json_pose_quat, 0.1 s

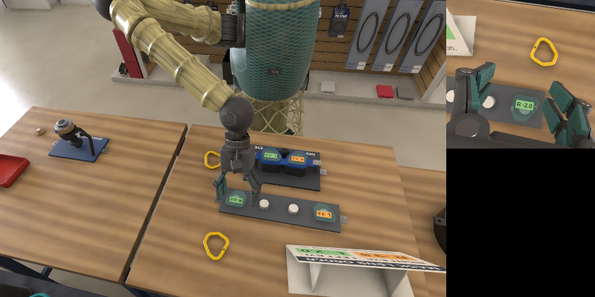R 821 -130 115, 45 1 -89, -24 -96 -13, 84. Camera 1202 -103 758, -65 -10 -76, -8 100 -6
{"arm": {"position": [0.821, -0.130, 0.115], "rotation": [0.038, -0.964, 0.134, -0.227], "gripper": 0.084}}

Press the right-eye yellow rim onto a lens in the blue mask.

{"arm": {"position": [0.865, -0.156, 0.102], "rotation": [0.028, -0.975, 0.173, -0.136]}}
